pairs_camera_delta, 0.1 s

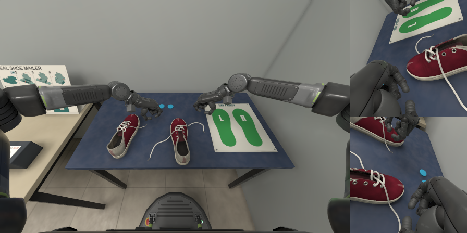R 142 -18 605, -3 71 70, -88 -35 31, 6, tips 18 32 106, 18 62 108, 6 44 74, -10 40 66, -21 39 60. L -114 10 615, 4 71 70, -88 35 -30, 6, tips 17 -32 107, 18 -62 108, 6 -44 74, -10 -40 66, -21 -39 59. Base. Head 0 46. Camera 604, 0 -66 -75

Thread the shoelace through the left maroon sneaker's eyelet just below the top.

R: position x=+3 y=+6 z=+8 rotation rx=-1.5 ry=-1.4 rz=-0.8 grip=-1 thumb thumb_x=+0 thumb_y=+0 thumb_z=+0 index index_x=+0 index_y=+0 index_z=+0 middle middle_x=+0 middle_y=+0 middle_z=-1 ring ring_x=+0 ring_y=+1 ring_z=+0 little little_x=+0 little_y=+0 little_z=+0 | L: position x=+9 y=-1 z=-3 rotation rx=-1.5 ry=+0.4 rz=-0.3 grip=-1 index index_x=+0 index_y=+1 index_z=+0 middle middle_x=+0 middle_y=+0 middle_z=+1 ring ring_x=+0 ring_y=+0 ring_z=+0 little little_x=+0 little_y=+0 little_z=+0 | base forward=+0 left=+0 turn_left=+0.0
